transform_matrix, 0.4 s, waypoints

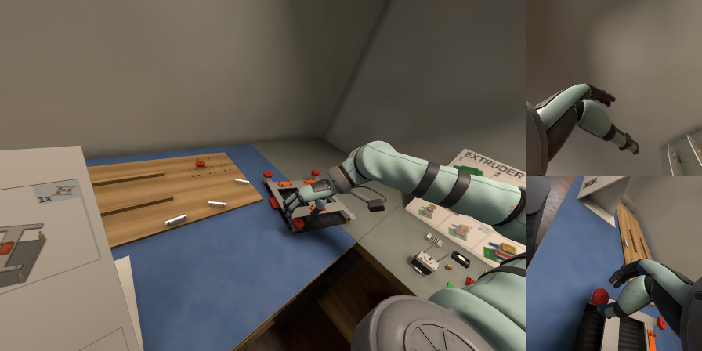R 370 -384 68, 0 0 -100, 61 79 0, 40, tips 13 13 104, 20 65 105, 5 66 106. L 556 429 355, 69 13 -71, -70 -12 -70, 79, tips 12 7 104, 18 -85 106, 3 -85 105. Base. Head -42 20. Camera 249 -62 377, 54 -63 -56, -63 -74 23
right matrix: -0.789 0.614 0.001 0.370 0.614 0.789 -0.002 -0.384 -0.002 -0.001 -1.000 0.068; gripper: 0.040; thumb: 0.013 0.013 0.104; index: 0.020 0.065 0.105; middle: 0.005 0.066 0.106
left matrix: 0.183 -0.699 0.692 0.556 -0.983 -0.124 0.135 0.429 -0.008 -0.705 -0.709 0.355; gripper: 0.079; thumb: 0.012 0.007 0.104; index: 0.018 -0.085 0.106; middle: 0.003 -0.085 0.105
base: 0.000 0.000 0.000
head: -0.732 0.349

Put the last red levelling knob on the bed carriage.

right matrix: -0.555 0.832 0.004 0.520 0.832 0.555 -0.002 -0.345 -0.004 0.002 -1.000 0.079; thumb: 0.012 0.012 0.105; middle: 0.005 0.065 0.106
left matrix: 0.183 -0.699 0.691 0.557 -0.983 -0.125 0.134 0.429 -0.008 -0.704 -0.710 0.355; thumb: 0.012 0.007 0.105; index: 0.018 -0.085 0.105; middle: 0.004 -0.085 0.105
